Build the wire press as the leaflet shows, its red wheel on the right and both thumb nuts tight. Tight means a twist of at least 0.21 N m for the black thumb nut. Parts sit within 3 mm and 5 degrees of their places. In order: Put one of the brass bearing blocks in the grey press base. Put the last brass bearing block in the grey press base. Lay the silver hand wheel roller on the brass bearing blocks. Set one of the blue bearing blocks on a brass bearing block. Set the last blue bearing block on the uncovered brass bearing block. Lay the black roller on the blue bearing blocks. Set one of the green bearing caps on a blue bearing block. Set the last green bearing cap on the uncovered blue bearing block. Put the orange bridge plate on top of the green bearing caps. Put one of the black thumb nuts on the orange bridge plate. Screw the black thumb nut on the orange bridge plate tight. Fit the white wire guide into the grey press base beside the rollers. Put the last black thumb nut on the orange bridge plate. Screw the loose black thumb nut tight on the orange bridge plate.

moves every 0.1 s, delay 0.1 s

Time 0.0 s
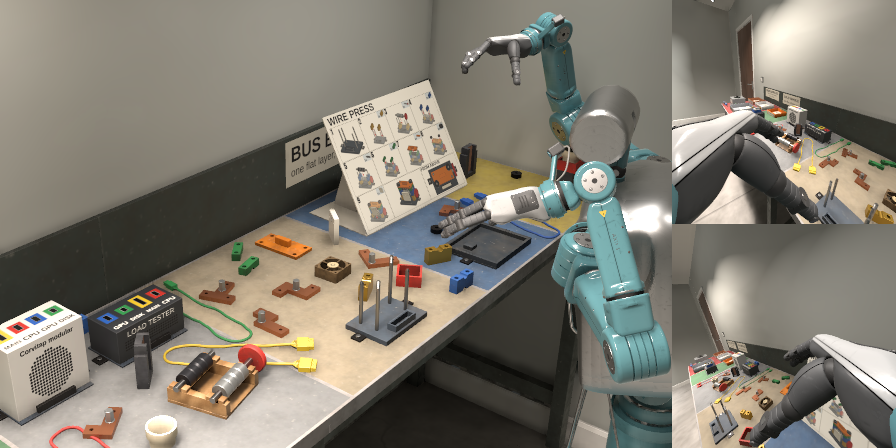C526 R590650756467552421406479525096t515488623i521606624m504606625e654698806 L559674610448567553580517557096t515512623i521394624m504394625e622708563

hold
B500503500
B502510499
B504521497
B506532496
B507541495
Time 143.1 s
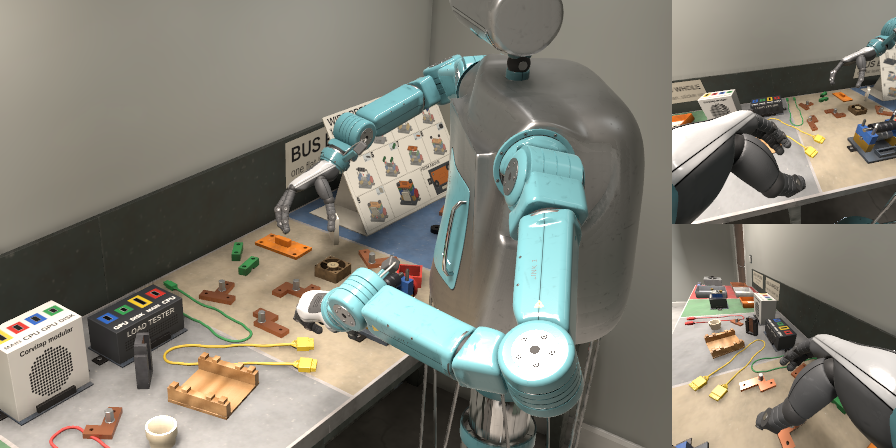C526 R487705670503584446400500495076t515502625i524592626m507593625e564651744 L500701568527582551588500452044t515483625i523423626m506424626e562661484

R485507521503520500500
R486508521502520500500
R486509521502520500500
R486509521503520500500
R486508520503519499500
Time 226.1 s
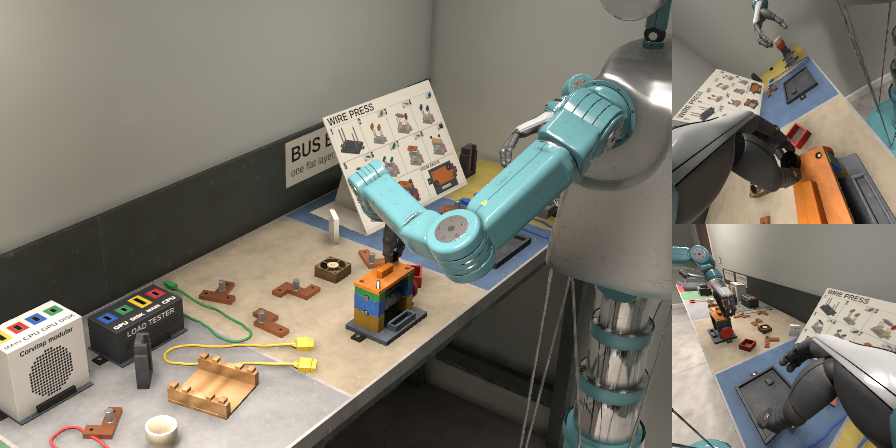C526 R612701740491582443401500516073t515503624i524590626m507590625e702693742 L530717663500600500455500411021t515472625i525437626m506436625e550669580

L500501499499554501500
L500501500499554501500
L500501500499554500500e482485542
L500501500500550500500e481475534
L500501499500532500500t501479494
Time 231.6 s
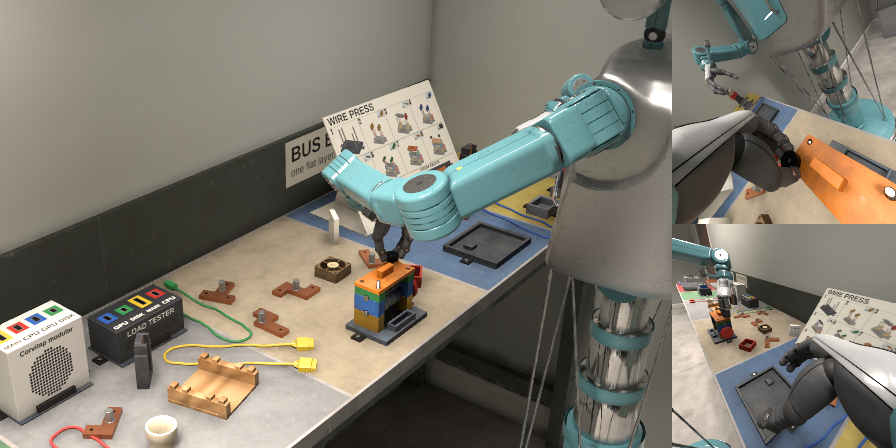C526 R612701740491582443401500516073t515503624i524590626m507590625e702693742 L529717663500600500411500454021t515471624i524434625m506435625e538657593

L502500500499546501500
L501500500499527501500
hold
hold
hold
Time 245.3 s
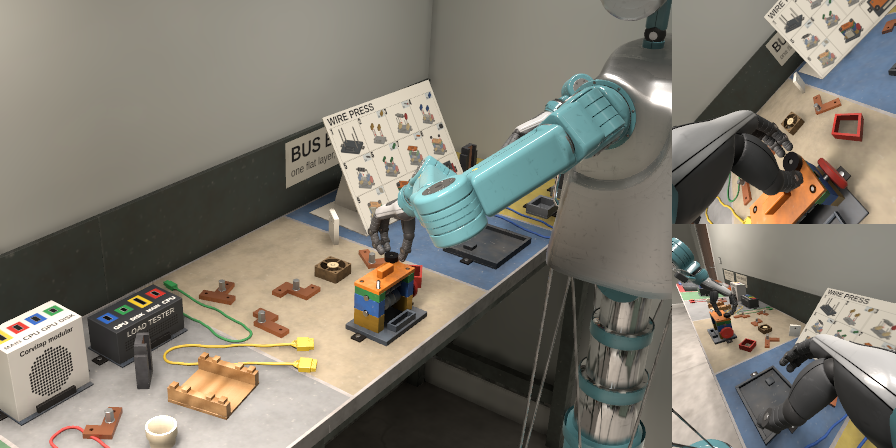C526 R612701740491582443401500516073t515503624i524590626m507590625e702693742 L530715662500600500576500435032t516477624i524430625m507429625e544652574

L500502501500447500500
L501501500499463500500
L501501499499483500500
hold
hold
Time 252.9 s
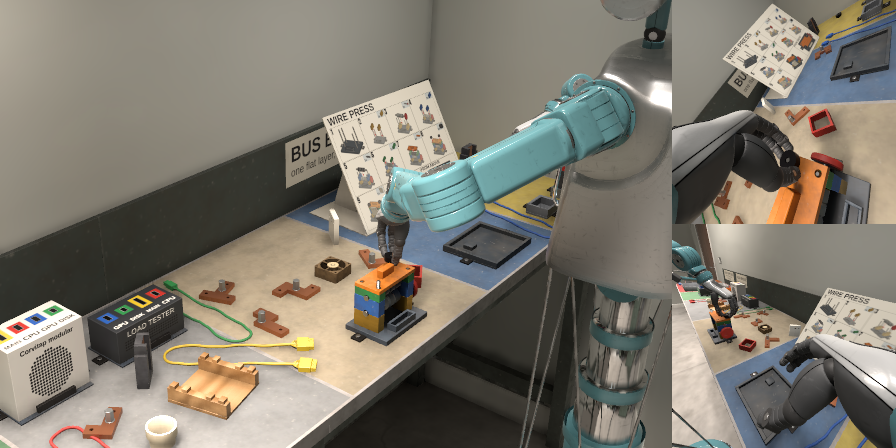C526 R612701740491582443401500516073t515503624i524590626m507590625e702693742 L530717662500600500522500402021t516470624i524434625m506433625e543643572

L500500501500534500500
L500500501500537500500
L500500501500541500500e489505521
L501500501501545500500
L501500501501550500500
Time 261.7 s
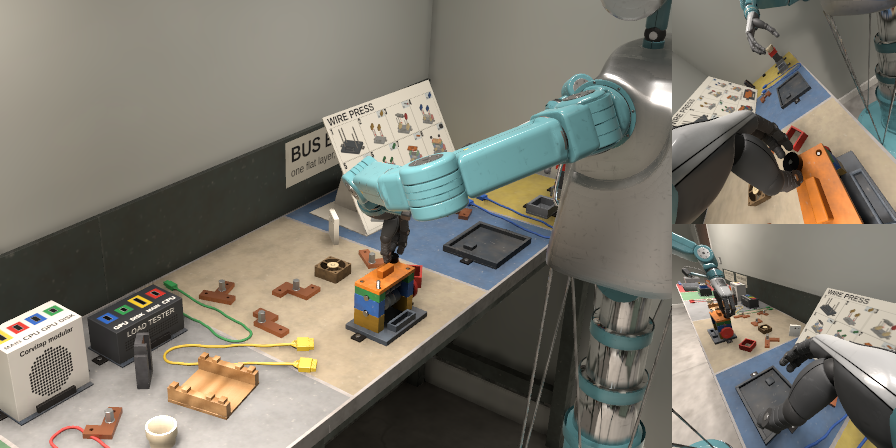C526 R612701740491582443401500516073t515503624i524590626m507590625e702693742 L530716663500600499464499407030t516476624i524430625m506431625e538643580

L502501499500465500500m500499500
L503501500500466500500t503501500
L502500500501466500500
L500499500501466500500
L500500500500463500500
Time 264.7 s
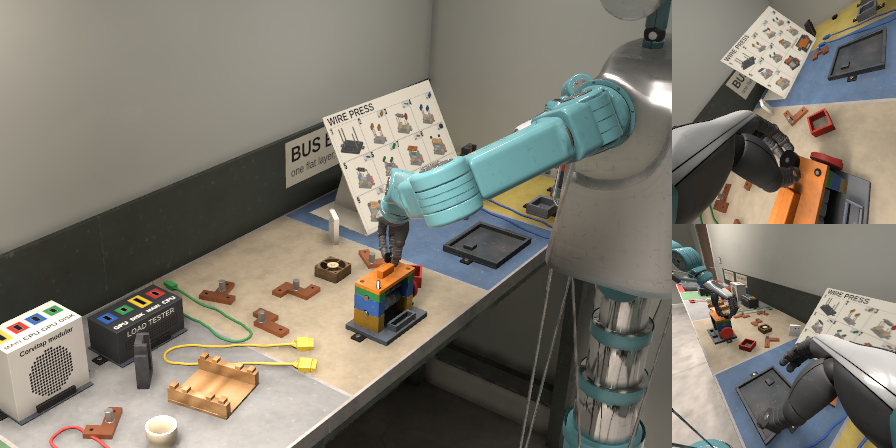C526 R612701740491582443401500516073t515503624i524590626m507590625e702693742 L530718662500600499520499402022t515471624i524434626m506434625e543642573

L500500500500533500500
L500500500500537500500t501488497i499508498m500506498
L500499500500541500500
L500499501501545500500t501486496i498509498m500507498
L501500501500550500500t501484495i498510497m499508497e486509535
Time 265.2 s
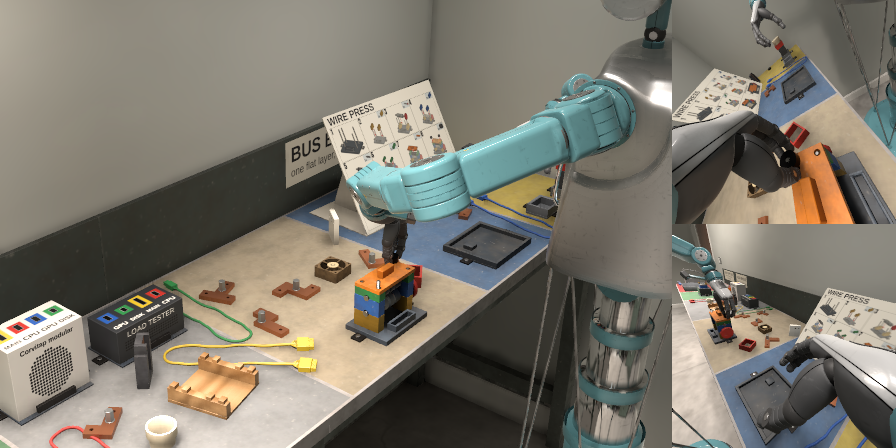C526 R612701740491582443401500516073t515503624i524590626m507590625e702693742 L529718662500600499456499410022t516471624i525434626m507434625e539643579

L501500501500553500500t501482494i498511497m499509497
L501500501500555500500
L501500501500555500500
L501499501500554500500m500507497e492502548
L501499501499544500500
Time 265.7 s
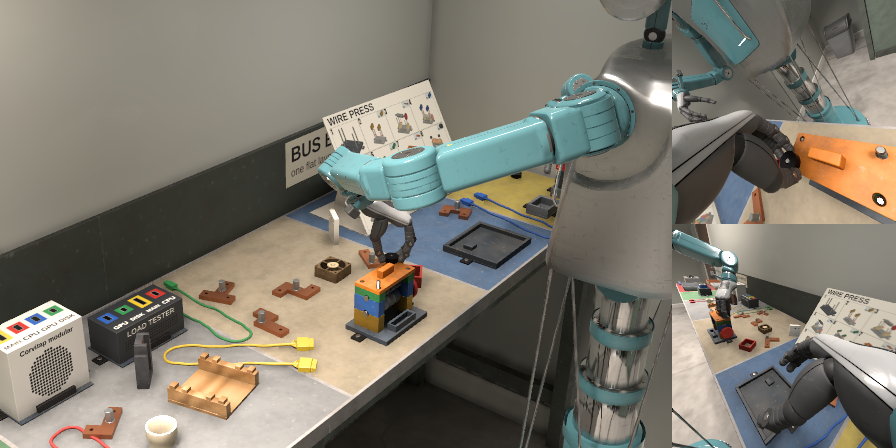C526 R612701740491582443401500516073t515503624i524590626m507590625e702693742 L530718663501600501401501483021t516472624i524436625m506436625e533648600

L501499501499525501500
hold
hold
hold
L500499500500497500500t499484495i499507498m500505498
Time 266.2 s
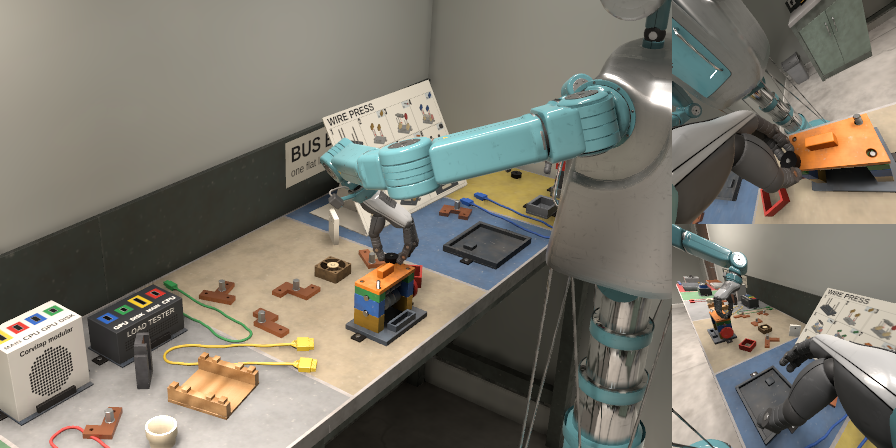C526 R612701740491582443401500516073t515503624i524590626m507590625e702693742 L530718663500600500401501515021t516472624i524435625m506436624e532648610

L500499500500493500500t500494498i500503499m500502499
L501498500500488501500t500501500i500499500m500499500
L501497500500481501500m500499500
L500496500500467501500t501501500i499498500m500498500
L499497499500454500500t501501500i500498500m500498500e506494459
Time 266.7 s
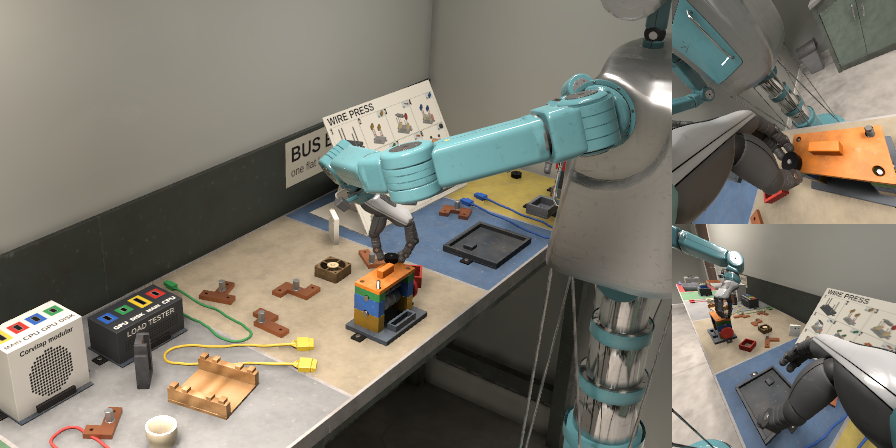C526 R612701740491582443401500516073t515503624i524590626m507590625e702693742 L530717663500600500400500492026t515475624i524434626m506434625e532648606

L500498498500447500500t501502500i500497500m500497500
L500498499500445500500m500498500
L500498500501445500500t500501500i500497500
L500498499501447500500t499500500m500499500
L500499499501454500500i500499500e512487471
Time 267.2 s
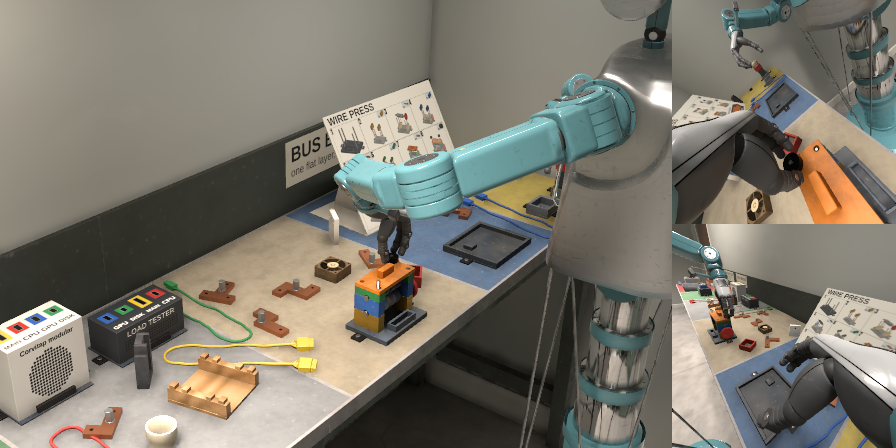C526 R612701740491582443401500516073t515503624i524590626m507590625e702693742 L530716663500600499448499415031t516477624i524430626m506431625e537644584

L500500499501461500500m501499501
L501500500500465500500
L504500499500466500500
L503500499500466500500t504501501e508506489
L501500500500466500500t501501500
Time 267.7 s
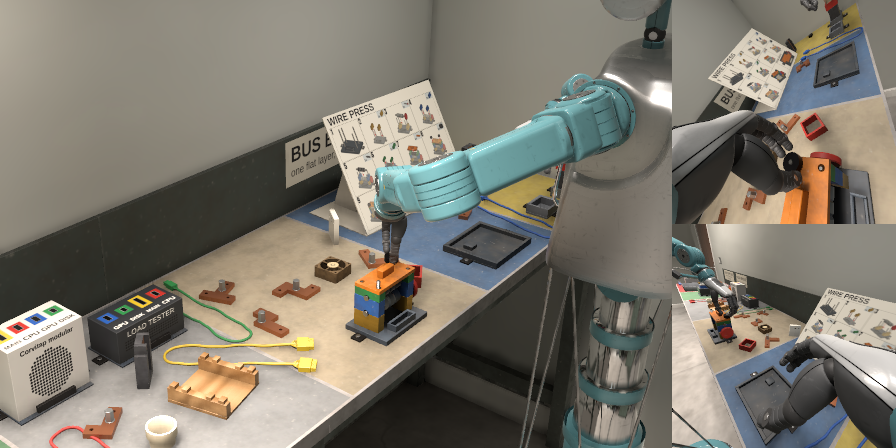C526 R613701740491582443401500516073t515503624i524590626m507590625e702693742 L530716662500600499512499401031t515476624i524429626m507430626e542640573

L499501500500463500500
L499500501500458500500
L499500501501454500500m500500499
L499500501501450501500
L500501501500447501500e491529534
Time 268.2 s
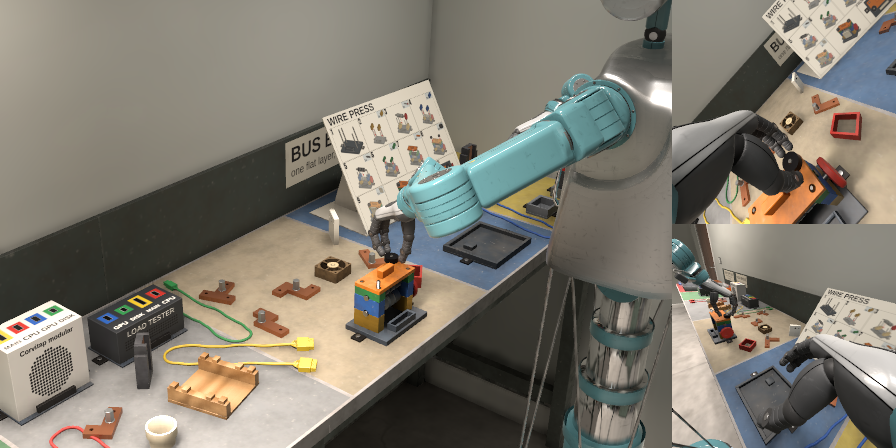C526 R613701740491582443401500516073t515503624i524590626m507590625e702693742 L530716662501600500575499434032t516477624i524429626m507430625e543647574

L500502501500445500500
L500502501500451500500
L501502500499471500500
hold
hold
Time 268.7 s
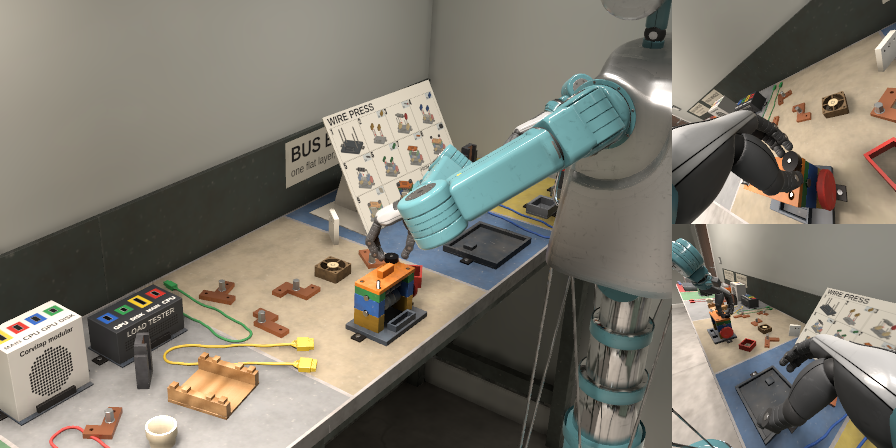C526 R612701740491582443401500516073t515503624i524590626m507590625e702692742 L530717663500600501600500502032t516477624i524429626m507430625e540661591

hold
L500502500500504500500t499499500i500502500
L500504500500509500500t499495500i500506500m500504500
L500504499500515500500i500506500
L500502500500520500500t500495500i500501499m500504500
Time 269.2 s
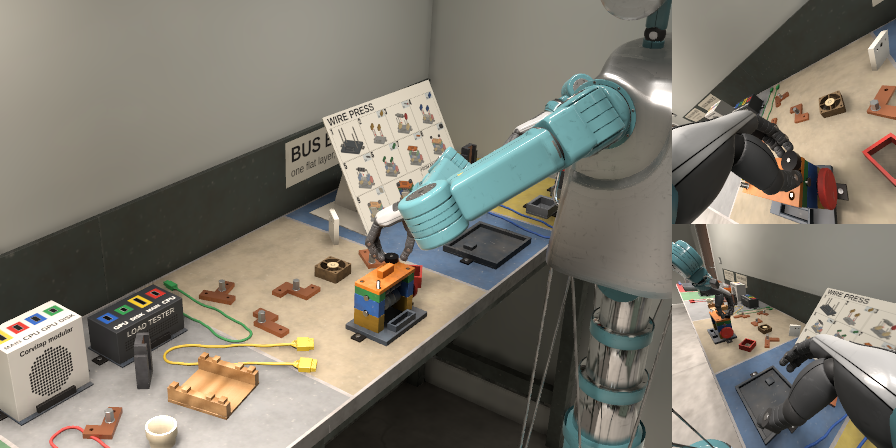C526 R612701740491582443401500516073t515503624i524590626m507590625e702692742 L530717663500600500600500494027t515475624i524432626m507432625e540660590

L500501500500533500500t500496500i499500499m500499500e502478474
L501500500500546500500t500497499i499505499m500501500
L500500499500552500500t501492498i499508499m500504499
L500500499500553499500t501487496i499511498m499508497
L500500500500547499500t501485495i499511497m499509497
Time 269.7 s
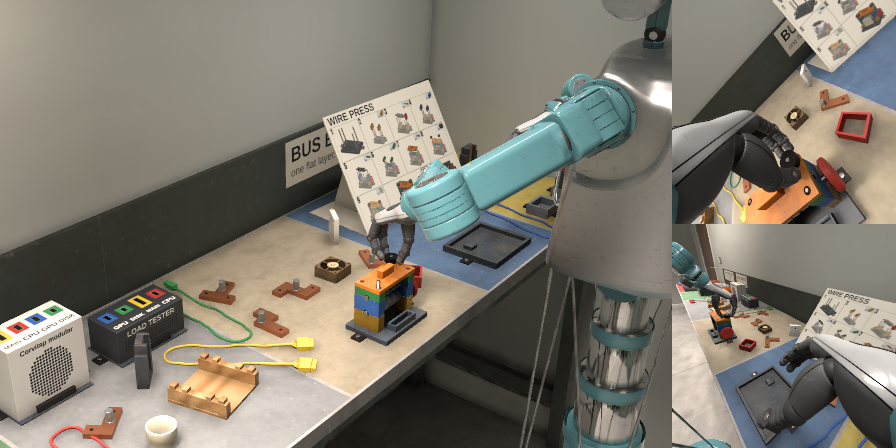C526 R612701740491582443401500516073t515503624i524590626m507590625e702693742 L530718662500600499571500430023t515471624i524434626m507433625e542649576

L500500500501540499500t501483495i498512497m500509497e500483493
L500500500501536499500
L500500500501535500500
L500500500500534500500
L500500500500533500500t501485495i499510497m500508497
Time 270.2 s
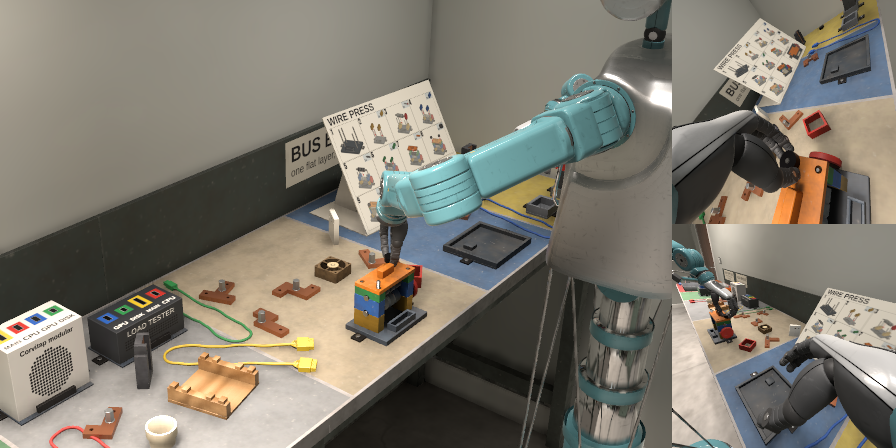C526 R612701740491582443401500516073t515503624i524590626m507590625e702693742 L530718662500600500510500400021t515471624i524435626m506434625e542641573

L500500500500536500500t501489497i499508498m500506498
L500500500500540500500
L500500501500544500500
L501500501500549500500e486509534
L501500501500553500500t500488497
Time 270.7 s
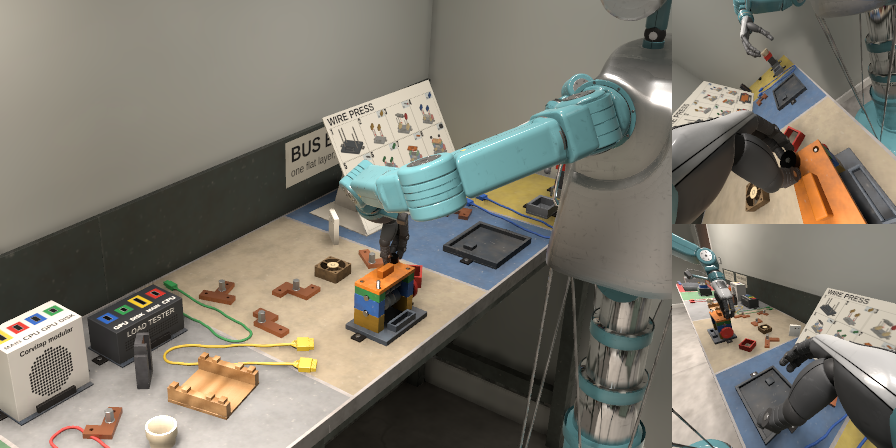C526 R612701740491582443401500516073t515503624i524590626m507590625e702693742 L530718663500600500444500417022t516472624i524435626m507434625e538644581

L501500501500554500500t500485496
L501500500500554500500t500483495i499509497m499507497
L501500500500555500500t499481494i499510497e492502547
L501499500500549500500t498481494
L501499500499529501500t496481494
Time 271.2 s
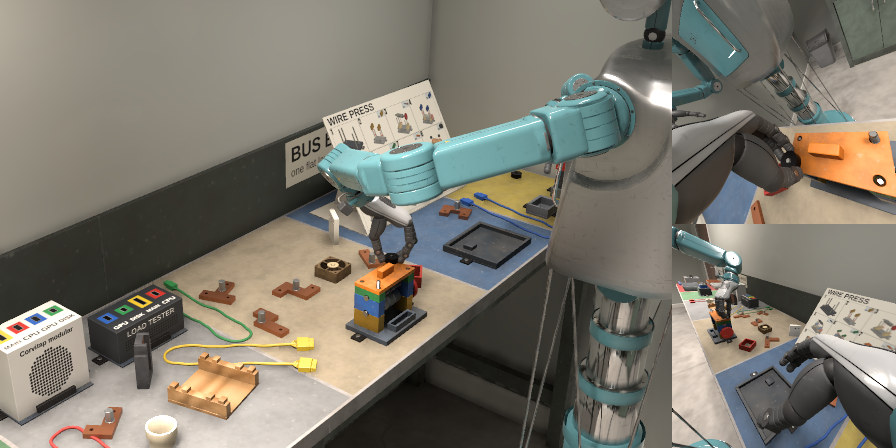C526 R612701740491582443401500516073t515503624i524590626m507590625e702693742 L530718663501600500400501498021t519472624i524435626m505436624e532648604

L501499500499511501500m501505498
hold
Lt493482494
Lt495484495i498508498
L501500501500498501500t497493498i499504499m500502499
L501500501500495501500t500501500i500499500m499500500
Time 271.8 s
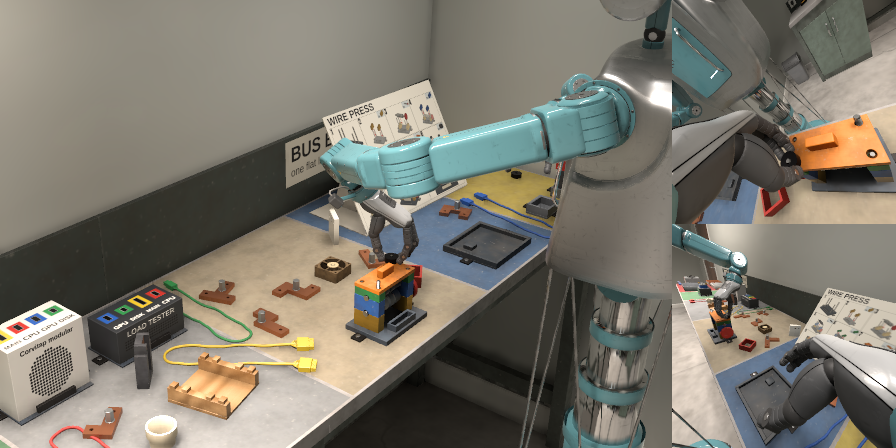C526 R612701740491582443401500516073t515503624i524590626m507590625e702693742 L530718663501600499401501514021t519472624i524436625m506436624e532648610

L500499501501490500500m500499500
L500497501501485500500t500501500i500498500m500498500
L500497500500476501500t499501500i500498500m500497500
L500497500500467501500t499502500i500497500m500497500
L500498499500462500500m500498500e505494467
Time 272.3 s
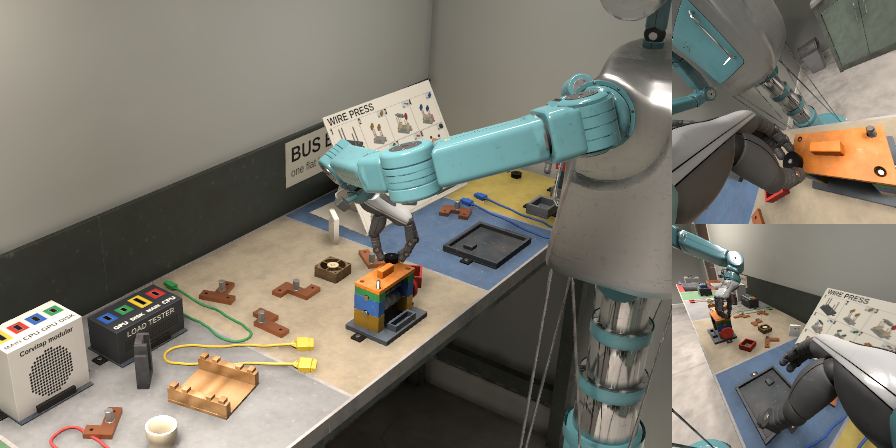C526 R612701740491582443401500516073t515503624i524590626m507590625e702693742 L530717663500600500400500492027t520475624i524433626m506433624e532648604

L499498499500461500500
L499499499500461500500
L500501499501461500500t498500500i500499500
L500501499501472500500t497500500m501499501
L500501500501487499500i499499500m501498501
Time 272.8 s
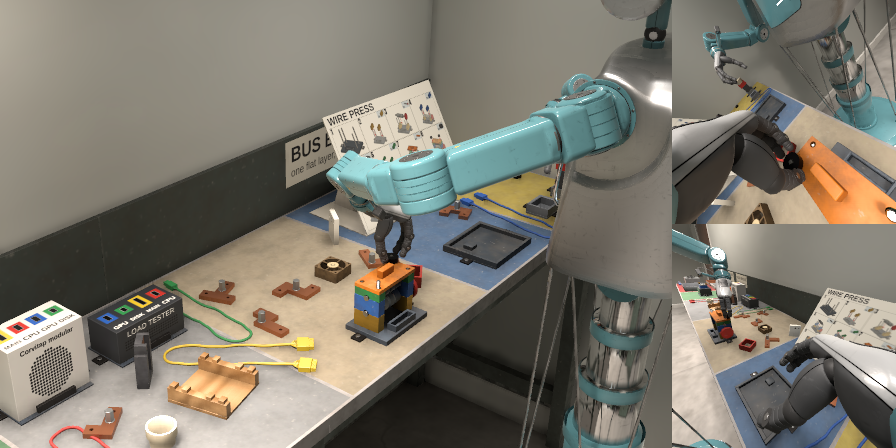C526 R612701740491582443401500516073t515503624i524590626m507590625e702693742 L530716663500600500429500430030t519476624i525431626m506432624e536645587

Lt498500500
L500500500500500500500
Lt499500500
hold
hold
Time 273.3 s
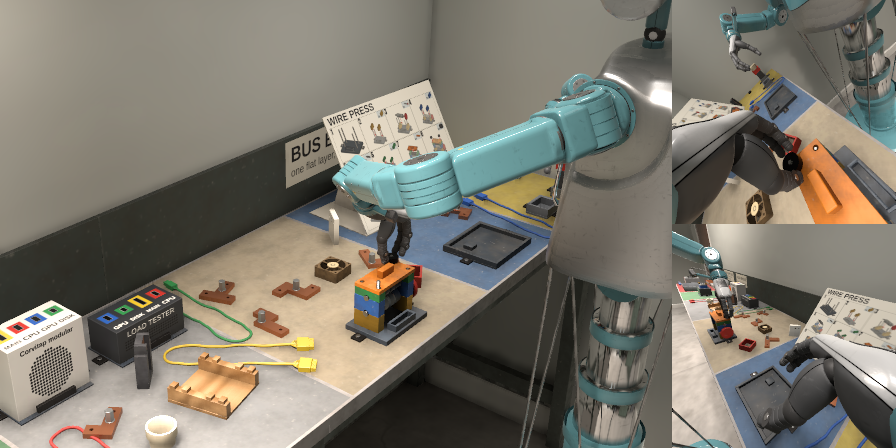C526 R612701740491582443401500516073t515503624i524590626m507590625e702693742 L530717663500600500437500422031t516476624i524430626m507430625e537644584

L499503501500501500500t499499500i500502500m500501500
L499504500t499495500i500506500m500505500
L500503500
L500501500500501500500t500495500i500506500m500505500
L500501500500506500500t501500500i500501500m500505500
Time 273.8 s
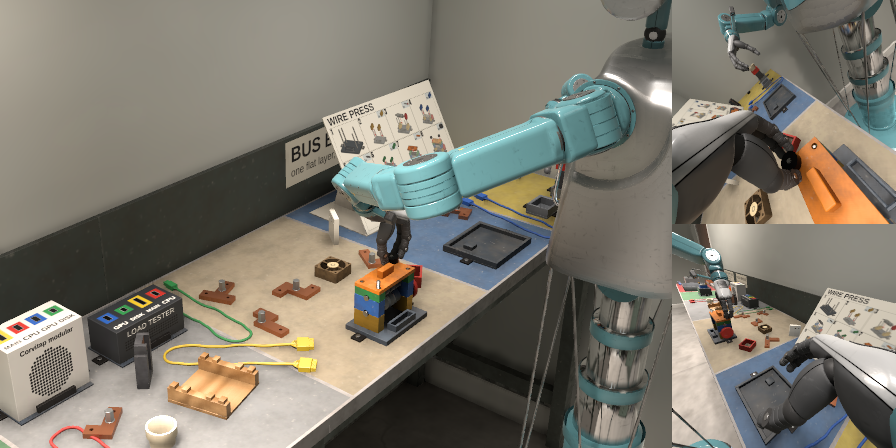C526 R612701740491582443401500516073t515503624i524590626m507590625e702692742 L530718663500600500437500423025t515474625i524433626m507433625e537645585

L500501500500512500500t501493498i499505498m500503499
L500501500500521500500t501485495i499508497m499505497e493501518
L500501500499528500500t500485496
L500500500499532500500t499485496i499508498m500505498
L501500500500532500500t498484495i499510497m500505498
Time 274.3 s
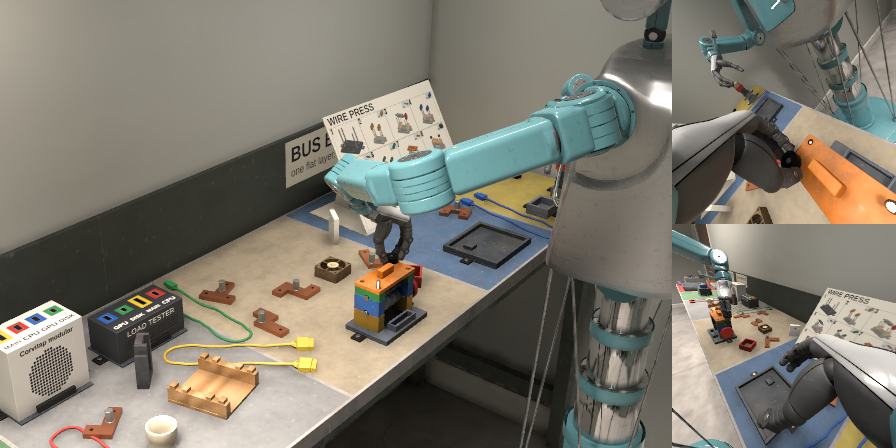C526 R612701740491582443401500516073t515503624i524590626m507590625e702693742 L529718663500600500418500443022t518472624i524434625m506436624e534646592

L501500500500533500500t496482495i499511497m501506498
L501500500500533500500t494481494i499512497
L501500500500533500500
L501500499500531500500t491481494e497498525
L501500501500520501500
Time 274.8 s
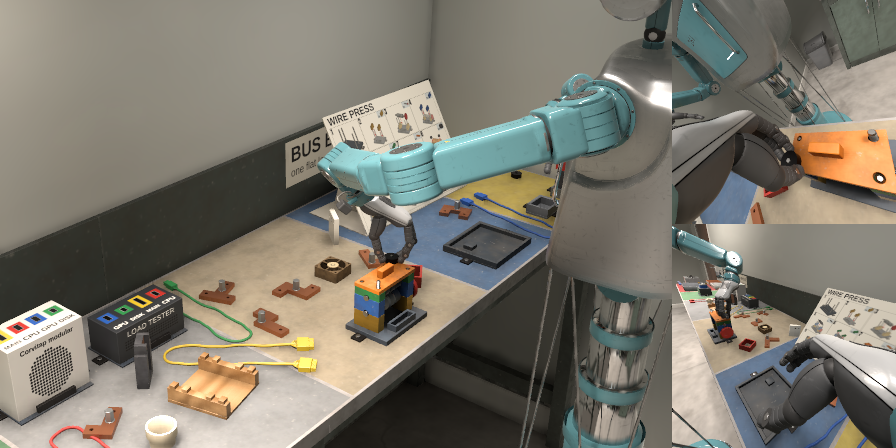C526 R612701740491582443401500516073t515503624i524590626m507590625e702693742 L530718663501600500400501497020t521472624i524436625m506436625e532648606

hold
hold
Lt491481494i498510497
hold
Lt495491498i499505499m500503499
Lt501500500i501500500m500501500
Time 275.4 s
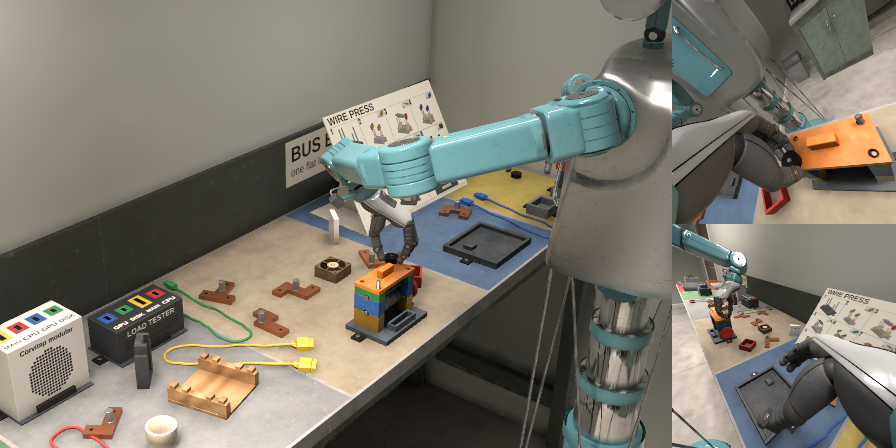C526 R612701740491582443401500516073t515503624i524590626m507590625e702693742 L530718663500600500401500514021t518472624i524435626m506437624e532647610

Lt501501500i500499500m500499500
Lt500501500i500498500m500498500
Lt499501500i500498500m500497500
Lt499502500i500497500m500497500
Lt500503500m500496500
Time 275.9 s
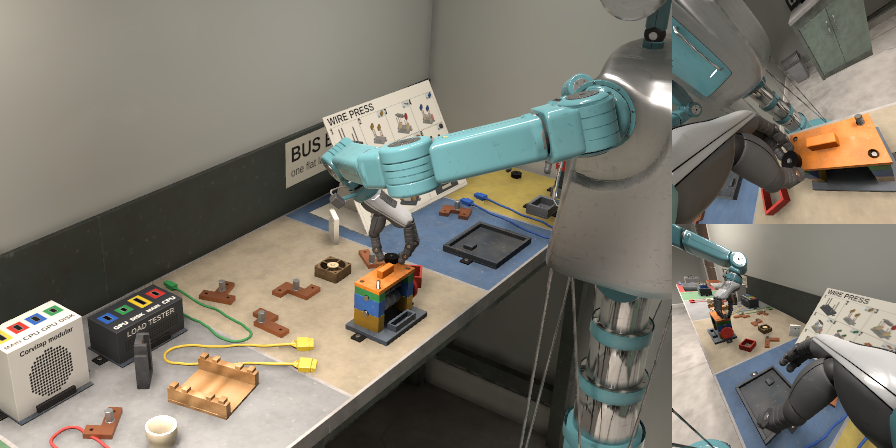C526 R612701740491582443401500516073t515503624i524590626m507590625e702693742 L530718663500600500401500514026t520475625i524432626m506434625e532647610

Lm500498500
Lt498500499i500498499m500498500
Lt497499500i500499500
Lt496499500
hold
Lm501499501
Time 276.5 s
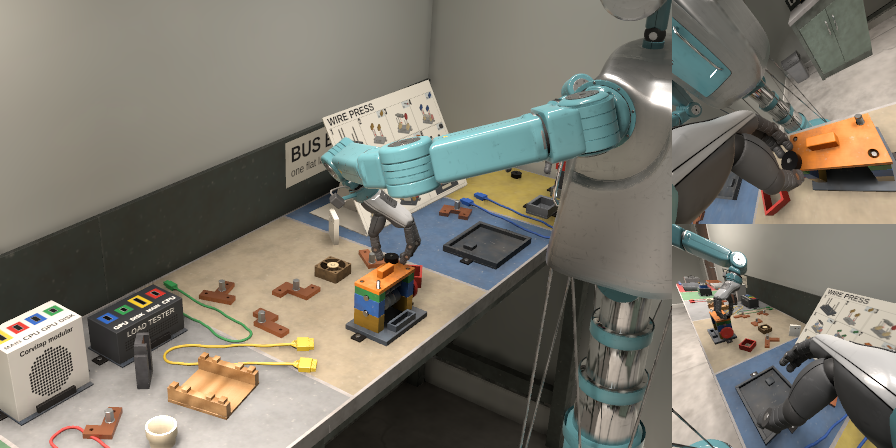C526 R612701740491582443401500516073t515503624i524590626m507590625e702693742 L530718663500600500401500514031t517476624i524429626m506431625e532647610

hold
hold
L500495500
L500490500500499500500
L500485500500493500500
L500483500500483500500
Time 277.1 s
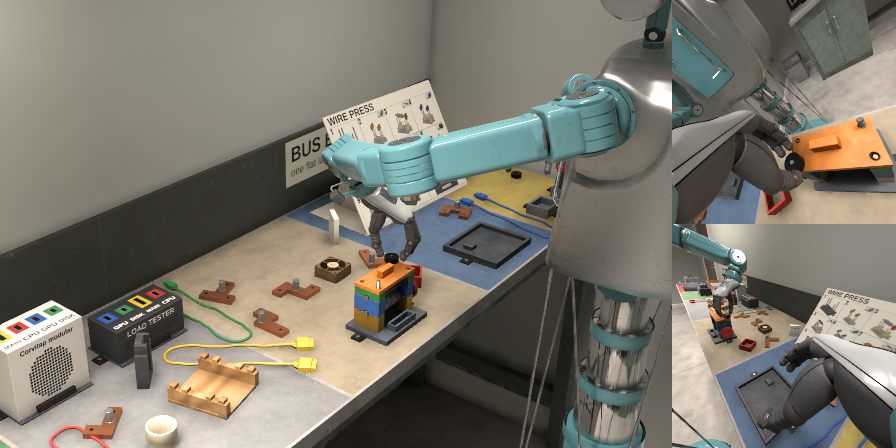C526 R612701740491582443401500516073t515503624i524590626m507590625e702693742 L530715663500600500401500513031t516476624i524430626m507430626e532647609

L500488500500466500500
L499495499500452500500
L500498499500444499500e510493452
L500498500501443499500
L500498500501444500500
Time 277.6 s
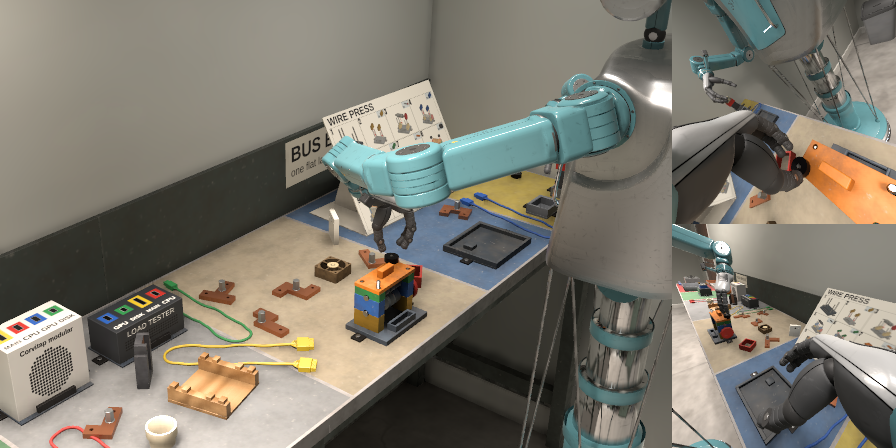C526 R612701740491582443401500516073t515503624i524590626m507590625e702693742 L530711663500600499418499443031t516476624i524430626m507430626e534644593

L500498500500445500500
L500498500500452500500
L501499500501459500500
L501499500501463500500
L501499500501464499500
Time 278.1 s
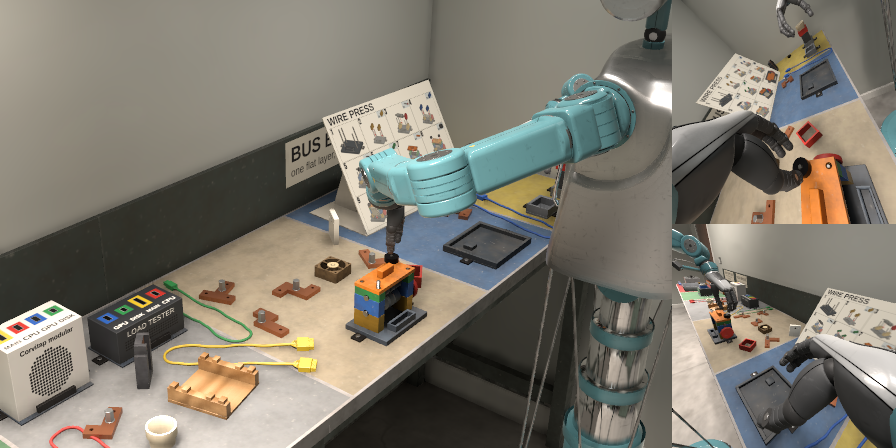C526 R612701740491582443401500516073t515503624i524590626m507590625e702693742 L530710663500600499490499401031t516476624i524430626m507430626e541639575

L501498500501465499500
L501499501500464500500e504508496
L499499501500471501500
L498499501501484501500
hold
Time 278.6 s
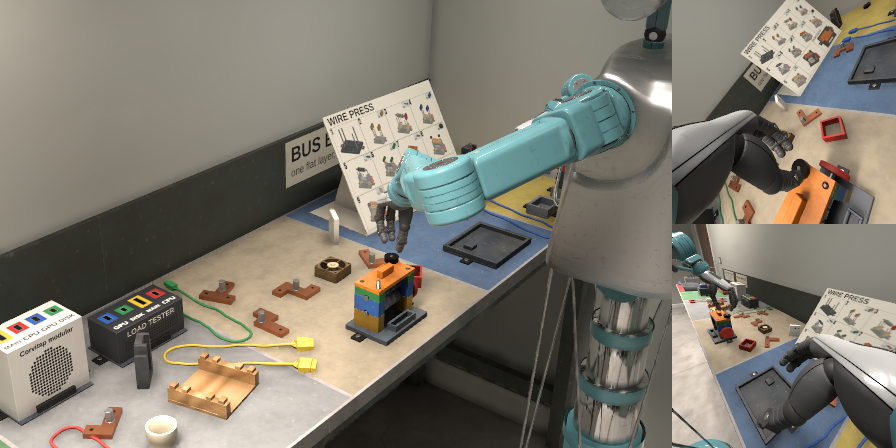C526 R613701740491582443401500516073t515503624i524590626m507590625e702693742 L530709663500600500544500410031t516476624i524430626m507430626e543641571

hold
hold
L500498500
L500496500
L500493500
L500492500
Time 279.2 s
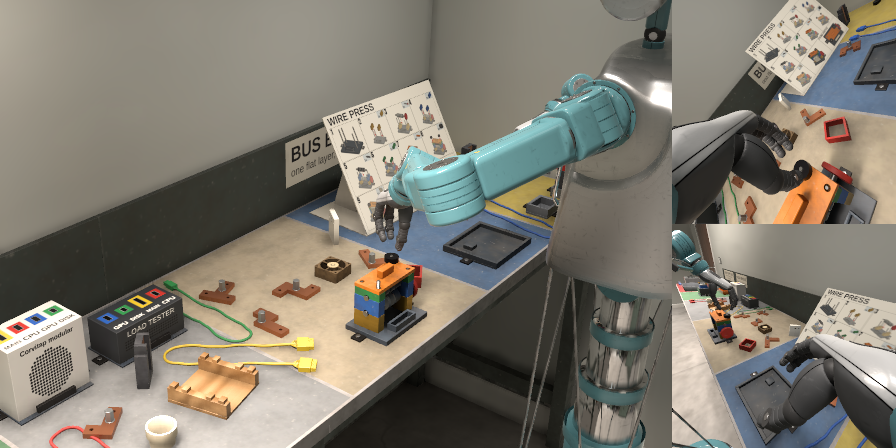C526 R612701740491582443401500516073t515503624i524590626m507590625e702693742 L530709663500600500546501411031t516476624i524430626m507430626e543641571

L500492500
L500493500
L500495500
hold
hold
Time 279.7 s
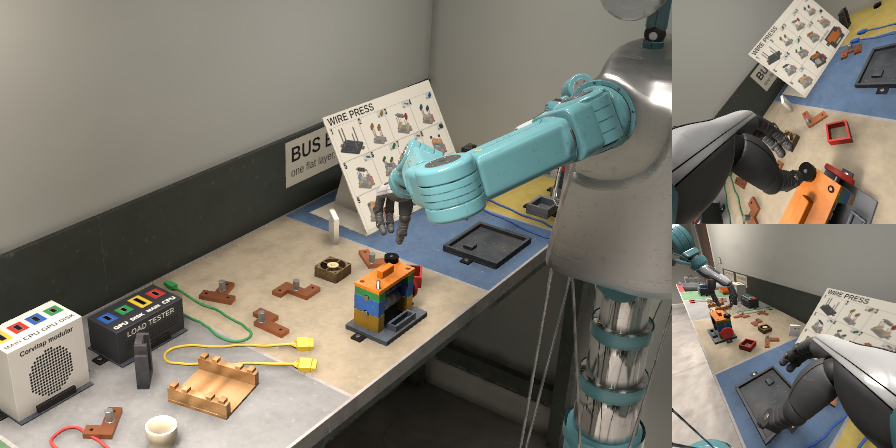C526 R612701740491582443401500516073t515503624i524590626m507590625e702693742 L530705663500600500546500411031t516476624i524430626m507430626e544639570

hold
B502500496
B509502484
B519503467
B528504451
B534505440
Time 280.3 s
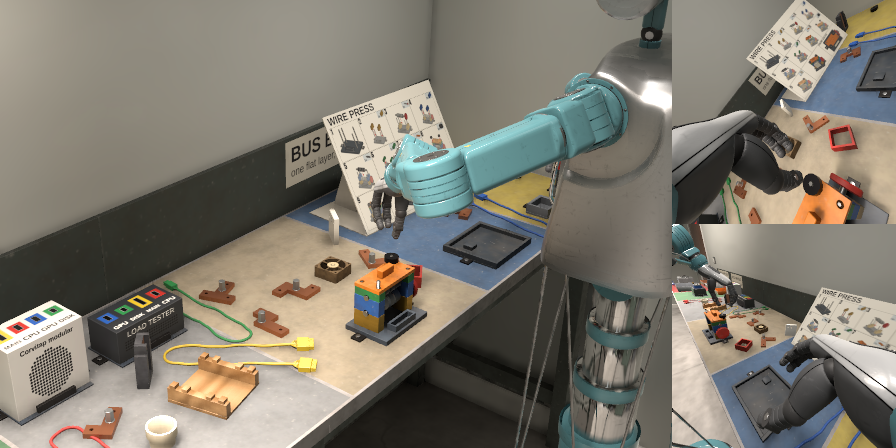C526 R614701743488582444402500521073t515503624i524590626m507590625e702693741 L527705670499600501541501409031t516476624i524430626m507430626e536639578

B537505435
B536505437
B532504443
B526504454
B517503469
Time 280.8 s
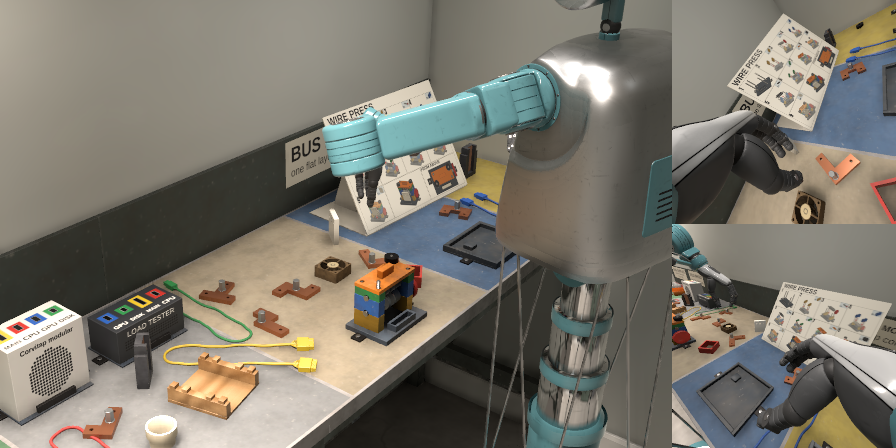C526 R619701761475582448409500542073t515503624i524590626m507590625e705693737 L518705710500600500519500402031t516476624i524430626m507430626e506639617

B507501486
hold
L501499498500500500500
hold
hold
